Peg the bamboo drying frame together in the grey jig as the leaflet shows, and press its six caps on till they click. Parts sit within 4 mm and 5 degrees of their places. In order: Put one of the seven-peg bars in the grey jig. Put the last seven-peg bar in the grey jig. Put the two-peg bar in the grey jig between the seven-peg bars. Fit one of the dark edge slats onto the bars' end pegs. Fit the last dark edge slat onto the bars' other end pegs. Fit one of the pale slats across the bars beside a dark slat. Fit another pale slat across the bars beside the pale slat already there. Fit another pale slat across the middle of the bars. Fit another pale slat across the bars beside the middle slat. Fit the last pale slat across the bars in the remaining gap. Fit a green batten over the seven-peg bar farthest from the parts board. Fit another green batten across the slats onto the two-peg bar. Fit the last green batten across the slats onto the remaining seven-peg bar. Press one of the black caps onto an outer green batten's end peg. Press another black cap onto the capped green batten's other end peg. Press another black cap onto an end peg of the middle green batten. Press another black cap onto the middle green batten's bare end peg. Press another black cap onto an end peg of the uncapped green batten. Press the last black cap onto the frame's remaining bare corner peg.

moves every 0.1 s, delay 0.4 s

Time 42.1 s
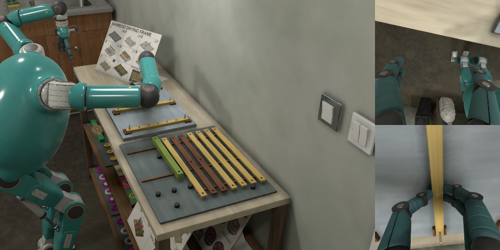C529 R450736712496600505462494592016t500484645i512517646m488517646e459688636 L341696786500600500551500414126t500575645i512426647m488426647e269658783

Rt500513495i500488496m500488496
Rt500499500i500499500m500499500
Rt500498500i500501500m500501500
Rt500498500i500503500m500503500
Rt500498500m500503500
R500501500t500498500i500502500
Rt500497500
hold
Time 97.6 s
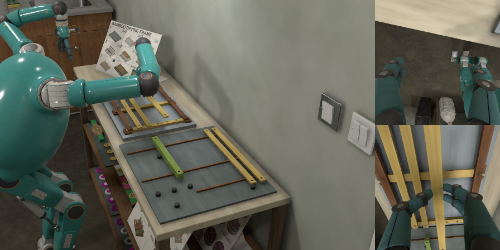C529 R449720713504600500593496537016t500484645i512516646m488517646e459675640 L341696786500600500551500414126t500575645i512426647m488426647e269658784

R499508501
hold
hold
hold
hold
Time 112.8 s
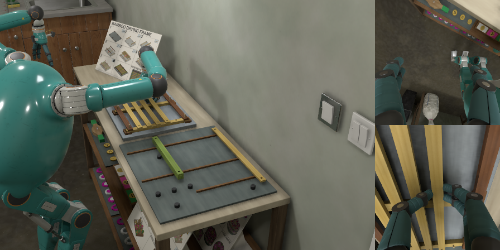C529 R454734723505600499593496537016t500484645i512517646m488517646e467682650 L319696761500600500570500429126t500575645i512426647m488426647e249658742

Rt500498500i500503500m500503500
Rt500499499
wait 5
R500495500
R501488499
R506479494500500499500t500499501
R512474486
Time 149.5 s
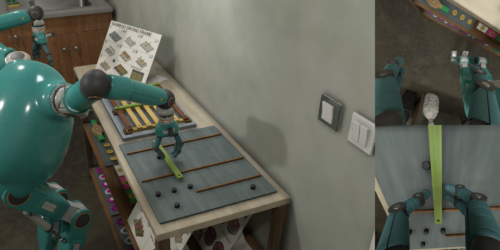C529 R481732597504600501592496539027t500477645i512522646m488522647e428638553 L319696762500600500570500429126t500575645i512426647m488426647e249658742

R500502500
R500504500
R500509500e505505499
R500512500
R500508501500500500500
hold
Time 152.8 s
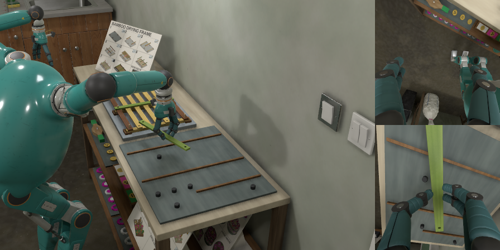C529 R478718615503600503568496573016t500484645i512516646m488516646e434642554 L319696761500600500570500429126t500575645i512426647m488426647e249658742

R496500531500481501500
R496500531501481500500
R496501531501481500500
R496500531500481500500
R496500531500481500500
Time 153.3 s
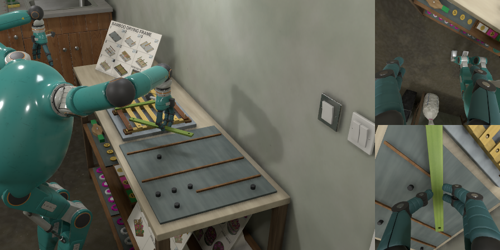C529 R476718632501600503538497592016t500484645i512516646m488516646e449650561 L319696761500600500570500429126t500575645i512426647m488426647e249658742

R496500531500480500500
R496500531500480500500
R497500531500481500500t500526487m500477490e519516529
R496501531500481500500e517515531
R496504530500482500500
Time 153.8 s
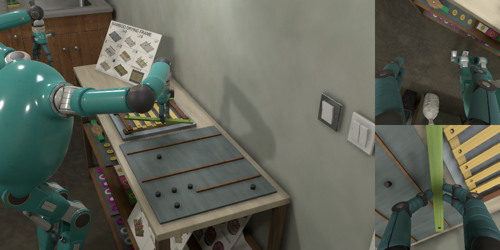C529 R474718649499600503502497600016t500484645i512516646m488516646e463662573 L319696761500600500570500429126t500575645i512426647m488426647e249658742

R496510528501483500500
R498514521501487500500
R499514511
R499510504500498500500
hold
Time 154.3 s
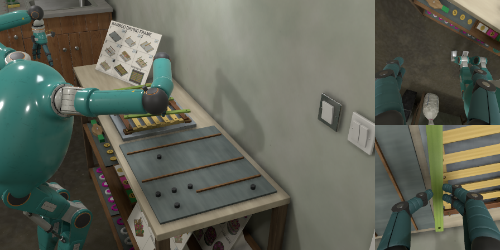C529 R471721667497600503465496594016t500484645i512516646m488516646e472671589 L319696762500600500570500429126t500575645i512426647m488426647e249658742

R500501499
hold
hold
R500501500501500499500
R500503500
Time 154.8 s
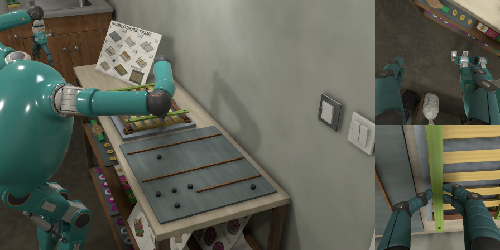C529 R471725669497600503462496592016t500484645i512516646m488516646e473673592 L319696762500600500570500429126t500575645i512426647m488426647e249658742

R500507500501500499500
R500510500
R500512500
R500511500
R500507500
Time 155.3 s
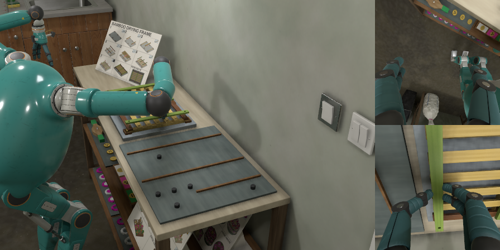C529 R471726669498600504462495592016t500484645i512516646m488516646e473674591 L319696761500600500570500429126t500575645i512426647m488426647e249658742

hold
hold
Rt500514494i500490496m500488495
Rt500499500i500499500m500499500
Rt500499500i500501500m500501500
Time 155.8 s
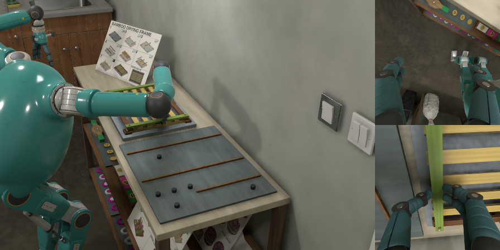C529 R471731669499600505462495592016t500483645i512516646m488516646e473675591 L319696761500600500570500429126t500575645i512426647m488426647e249658742

Rt500498500i500503500m500503500
Rt500499499i500504500m500504500
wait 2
Ri500503500m500503500
R500498500i500503501
R500494500m500502501
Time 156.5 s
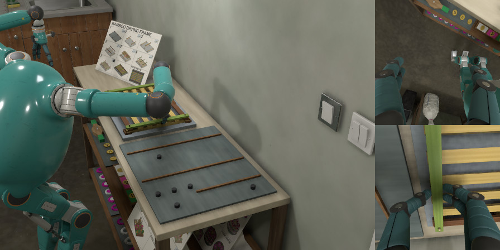C529 R471731668499600505462495592022t500480645i512518646m488518646e472675591 L319696761500600500570500429126t500575645i512426647m488426647e249658742

R500487500t500499501i500501501
R500479500
R500478500t500498501
R500483500
R500491500
hold
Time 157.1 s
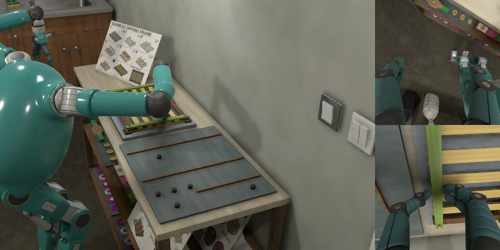C529 R471725668499600505462495592026t500479645i512522647m488522647e472673591 L319696761500600500570500429126t500575645i512426647m488426647e249658742

R500499500
hold
hold
B501502499
B502506497
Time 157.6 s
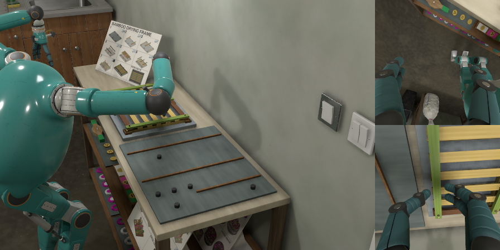C529 R471720668499600505462495592027t500478646i512522647m488522647e472672592 L319696761500600500570500429126t500575645i512426647m488426647e249658742

B504511494
B506517491
B508523488
B509528486
B510531484
R499500501 B511533482
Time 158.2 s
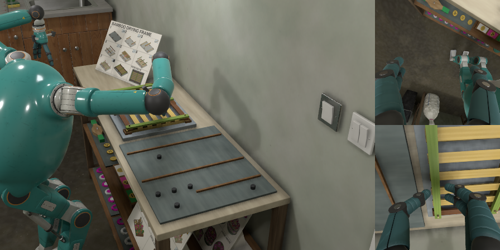C529 R470720670499600505463495593027t500478646i512522647m488522647e470672594 L319696765500600500569500428126t500575645i512426647m488426647e249658748

B512535481
B513535482
B512534482
B511532483
B510530484
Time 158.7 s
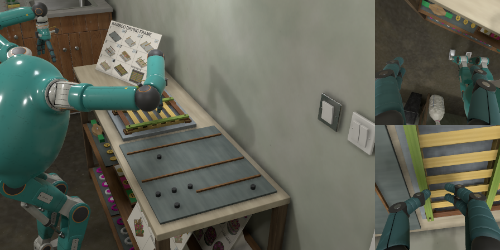C529 R464720678499600505470495595027t500478646i512522647m488522647e459672602 L319696783500600500564500423126t500575645i512426647m488426647e248658770

B509526487
B507521489
B505516492
B503510495
hold
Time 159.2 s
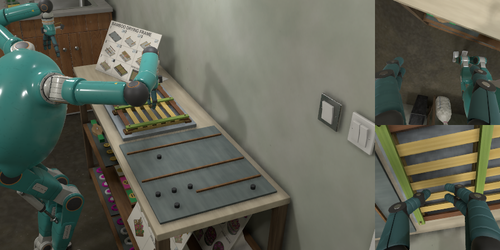C529 R459720686499600505475495597027t500478646i512522647m488522647e449672611 L321696799500600500560500420126t500575645i512426647m488426647e249658791

hold
hold
R501500494i500499500
R502500488
R503500477
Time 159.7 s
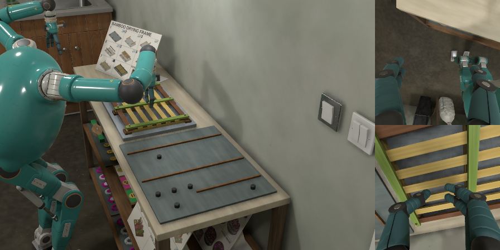C529 R457720689499600505477495597027t500478646i512522647m488522647e447672613 L321696805500600500558500419126t500575645i512426647m488426647e250658797

R505501466500499500500
R507501456500498500500
R508501450500497500500
R509500447499497500500
R509500447499498501500
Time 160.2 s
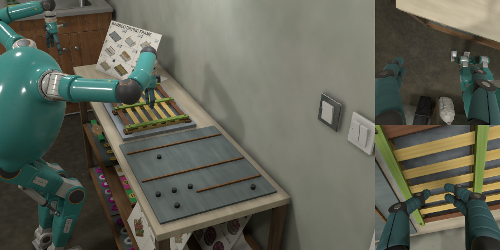C529 R459721680500600505477495597027t500478646i512521647m488522647e441668604 L321696805500600500558500419126t500575645i512426647m488426647e250658797

R509501447500498501500
R509501447500497500500
R509500447500497500500e468480487
R509500447500497500500
R509501447499497500500
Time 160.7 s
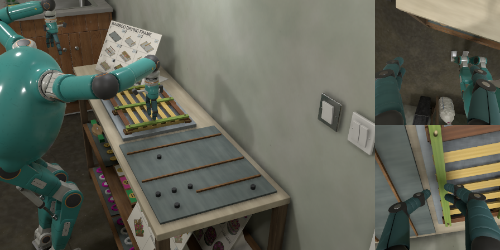C529 R463721654499600504472496596027t500478646i512521647m488522647e421652588 L321696805500600500558500419126t500575645i512426647m488426647e250658797

R509502447499497500500
R509505448499497500500
R509509452499497500500
R506520465
R504528479500498500500
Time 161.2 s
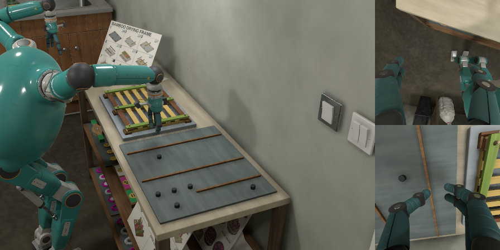C529 R468721622498600504467496594027t500478646i512521647m488522647e407643583 L321696805500600500558500419126t500575645i512426647m488426647e250658797

R502525490
R501516497499499500500
R500508500
hold
hold
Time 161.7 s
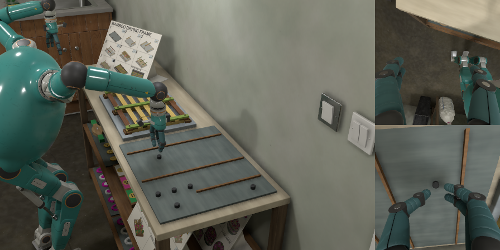C529 R471731605498600504463496593027t500478646i512521647m488522647e406644582 L321696805500600500558500419126t500575645i512426647m488426647e250658797

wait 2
R499501500
R499502501
R500505501
R500507500
R500508500
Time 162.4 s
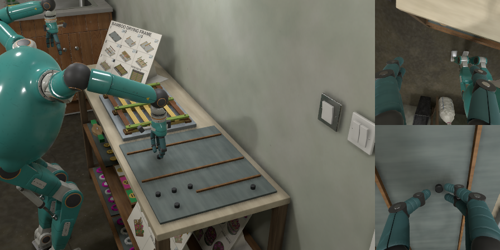C529 R471734605498600503462497593027t500478646i512521647m488522647e407644583 L321696805500600500558500419126t500575645i512426647m488426647e250658797

R500508500
R500505500
hold
hold
Rt500505500i500495500m500495500
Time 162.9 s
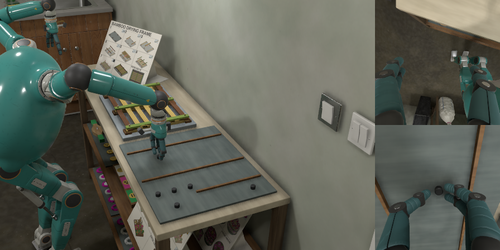C529 R471737605498600503462497593027t500478646i512521647m488522647e408645583 L321696805500600500558500419126t500575645i512426647m488426647e250658797

hold
Rt500505500i500495500m500494500
Rt500505500i500495500m500494500
Rt500505500i500495500m500494500
Rt500505500i500495500m500494500
Rt500501500i500495500m500494500
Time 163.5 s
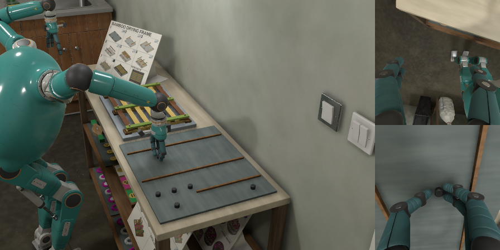C529 R471738605498600503462497593019t500482646i512517647m488518647e408645583 L321696805500600500558500419126t500575645i512426647m488426647e250658797

Rt500503499i500498499m500498499
Rt500507497i500496498m500495497
Rt500512495i500494497m500493496
R500497500t500512495i500492497m500492497
R500492500m500492497
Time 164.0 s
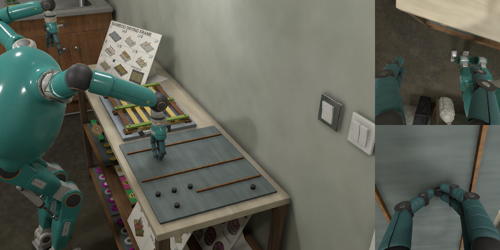C529 R471737605498600503462497593010t500485646i512512647m488512648e408645583 L321696805500600500558500419126t500575645i512426647m488426647e250658797

R500481500
R499469500m500491497
R499463510
R498464526
R497474541500500500500
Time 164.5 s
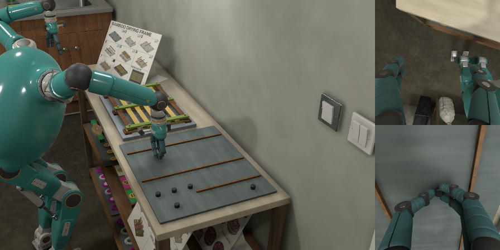C529 R471735605498600503462497593007t500487645i512512647m488512647e407644583 L321696805500600500558500419126t500575645i512426647m488426647e250658797

R496487550
R496496554e522513505
R496499555
R496500556
R496501555
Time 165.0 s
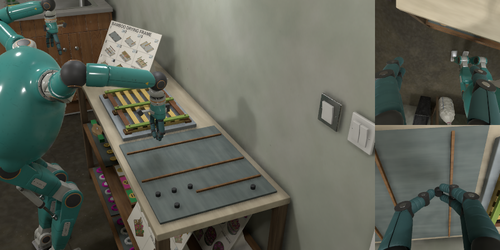C529 R470718618498600503462497593007t500487645i512512647m488512647e407643584 L321696805500600500558500419126t500575645i512426647m488426647e250658797

R496501555
R496500556
R497500556
R497500555e539532535
R497500555e536528542
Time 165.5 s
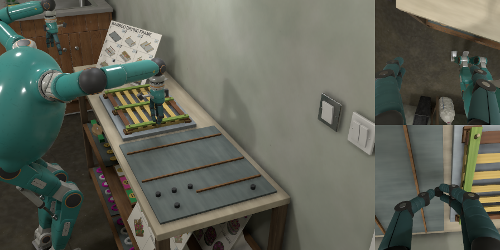C529 R468718649498600503463497593007t500487645i512512647m488512647e424655590 L321696805500600500558500419126t500575645i512426647m488426647e250658797

R496500556e532526546
R496501556e528522551
R497500555500500499500e522515551
R497499555
R496500556
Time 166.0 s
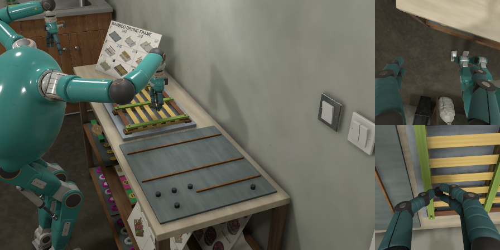C529 R466718682498600503463496593007t500487645i512512647m488512647e445672610 L321696805499600500558500419126t500575645i512426647m488426647e250658797

R496501556
R496500556
R496500556
R496500556
R496500556
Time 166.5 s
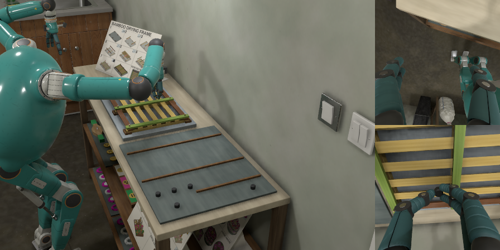C529 R464719710498600502463497593007t500487645i512512647m488512647e454678640 L321696805500600500558500419126t500575645i512426647m488426647e250658797

R497500556
R497500556
R496500556
R496503552
R498508545501500500500
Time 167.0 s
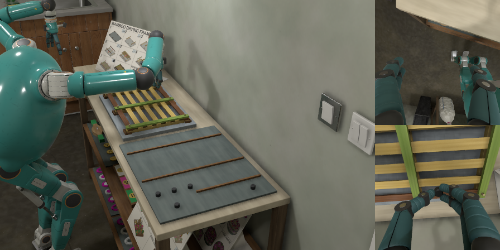C529 R462719740498600502463497593007t500487645i512512647m488512647e450678671 L321696805500600500558500419126t500575645i512426647m488426647e250658797

R499513532
R500514516
R501510505
hold
R501501500501500499500
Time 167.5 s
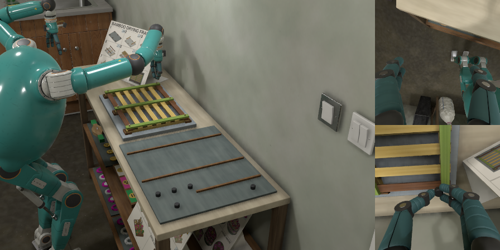C529 R460722768498600502463497593007t500487645i512512647m488512647e436676698 L321696805500600500558500419126t500575645i512426647m488426647e250658797

hold
hold
R499500498
R498500497
R497500496
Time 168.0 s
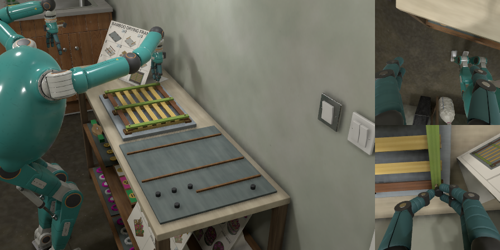C529 R460725770499600503463497593007t500487645i512512647m488512647e435677698 L321696805500600500558500419126t500575645i512426647m488426647e250658797

R497501496
R498503498
R500505500500500501500
R500506501
R500506500
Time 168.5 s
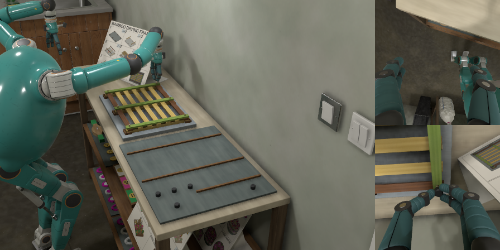C529 R459725768499600503463497593007t500487645i512512647m488512647e437678696 L321696805500600500558500419126t500575645i512426647m488426647e249658797

R500504500
Re501498499
hold
hold
R500500500t500512495i500490496m500490496
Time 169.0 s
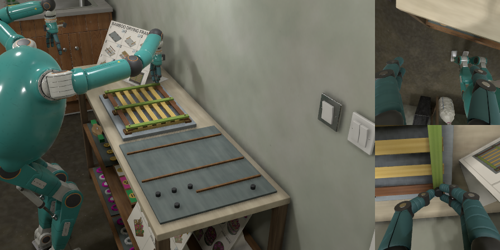C529 R459727768498600503463496593007t500487645i512512647m488512647e437679696 L321696805500600500558500419126t500575645i512426647m488426647e250658797

R500502500t500515494i500488495m500488495
R500504500t500515493m500487494
R499505500
R499505500
R500507500
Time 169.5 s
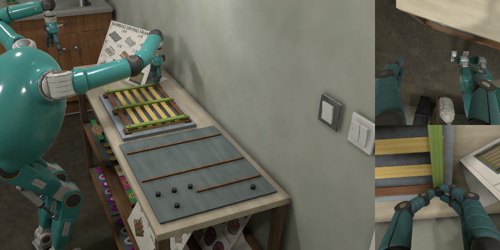C529 R459728768498600503463496593007t500487645i512511646m488512647e438679695 L321696805500600500558500419126t500575645i512426647m488426647e250658797

R500507500
R500507500
R500507500
hold
Rm500490496
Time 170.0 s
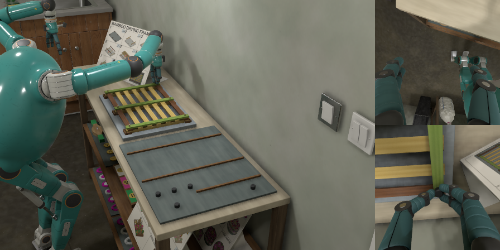C529 R459729768498600503463496593005t500488645i512511646m488510646e438680695 L321696805500600500558500419126t500575645i512426647m488426647e250658797

hold
R500506500t500511495i500492497m500492497
R500502500t500504498i500497499m500497499
R499499500t500499500i500501500m500501500
R499498500t500498500i500502500m500502500
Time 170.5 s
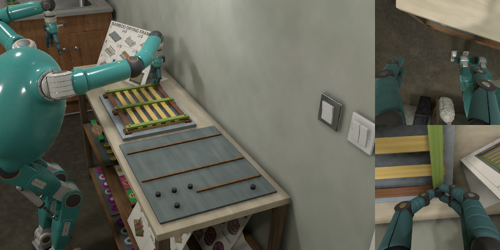C529 R459729768498600504463496593006t500487645i512511646m488510646e438680695 L321696805500600500558500419126t500575645i512426647m488426647e250658797

Rt500497500i500503500m500503500
Rt500496500i500504500m500503500
Rt500494500i500508500m500507500
Ri500506500m500507500
Rm500505500
R501499499t500498500
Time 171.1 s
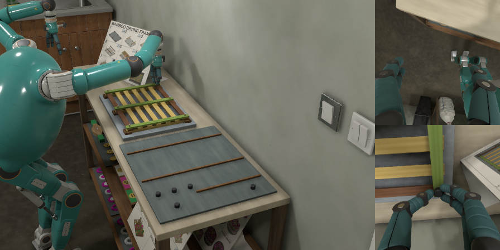C529 R459729768498600503463496593014t500483645i512514646m488514646e438679695 L321696805500600500558500419126t500575645i512426647m488426647e250658797

R501495498i500501500
R500490495
R501487484
R502486470
R503490457
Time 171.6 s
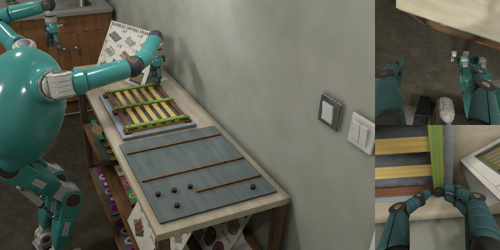C529 R459728768498600503463497593025t500478645i512520646m488521646e438679695 L321696805500600500558500419126t500575645i512426647m488426647e250658797

R503495449e525502449
R504499446499500500500
R503500446
R503500446
R504500445
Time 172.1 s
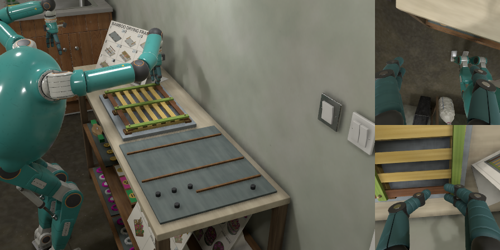C529 R460722748499600504463496593026t500478645i512520646m488521646e448679676 L321696805500600500558500419126t500575645i512426647m488426647e250659797

R503500445
R503500446
R504501447
R504501447
R503500446e487486446
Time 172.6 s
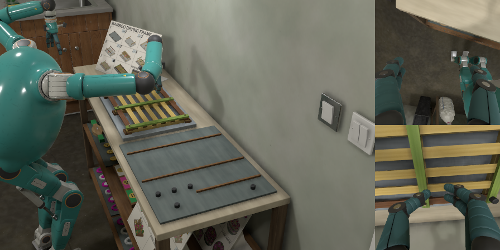C529 R462721721499600503463497593026t500478645i512520646m488521646e454681647 L321696805500600500558500419126t500575645i512426647m488426647e250659797

R503500446
R503500447
R503501447
R503499447
R503499447
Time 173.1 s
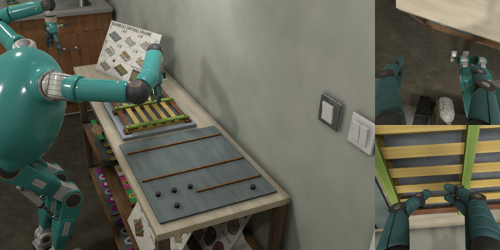C529 R464721692499600503463496593026t500478645i512520646m488521646e449675618 L321696805500600500558500419126t500575645i512426647m488426647e249658797

R504500447
R503500447
R503500447
R504500447e463471483
R504500447
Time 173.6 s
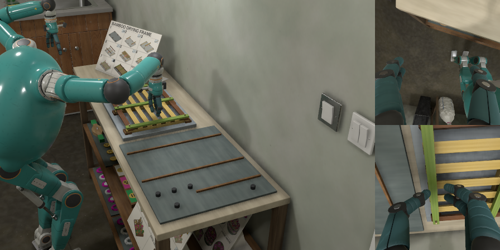C529 R465721662498600503463496593026t500478645i512520646m488521646e432661594 L321696805500600500558500419126t500575645i512426647m488426647e249658797

R504499447
R504499446
R504500447
R504500447
R504500447
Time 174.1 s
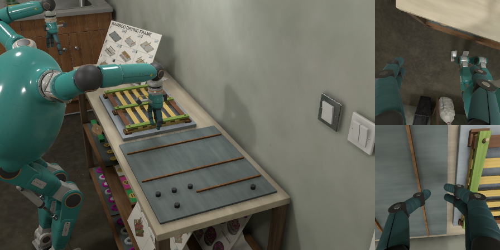C529 R467721633498600503463497593026t500478645i512520646m488521646e412645585 L321696805500600500558500419126t500575645i512426647m488426647e250658797

R504500447
R504500447
R504500446
R504500447
R504500446
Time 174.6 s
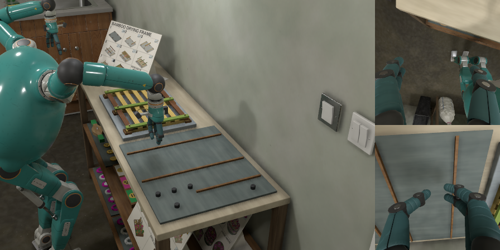C529 R469721604498600503463497593026t500478645i512520646m488521646e401640582 L321696805500600500558500419126t500575645i512426647m488426647e250658797

R504500446
R504500447
R504501447
R504504447
R504510451
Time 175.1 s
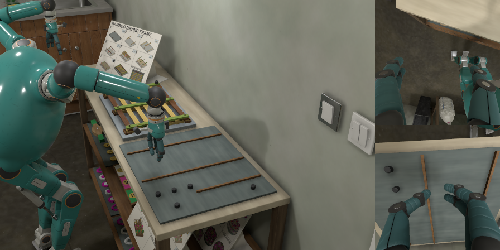C529 R471720574498600503463497593026t500478645i512520646m488521646e400642580 L321696805500600500558500419126t500575645i512426647m488426647e250658797

R503520464
R502527478
R501524490
R500516497500500500500
R500508500
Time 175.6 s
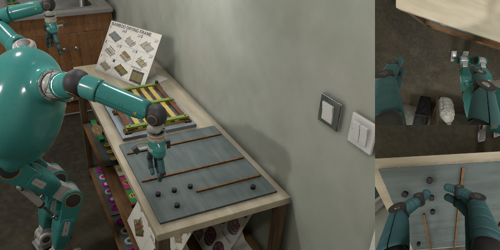C529 R473727547498600503462497593026t500478645i512520646m488521646e408651580 L321696805500600500558500419126t500575645i512426647m488426647e250658797

hold
R500500500
hold
R500500500
R500502500
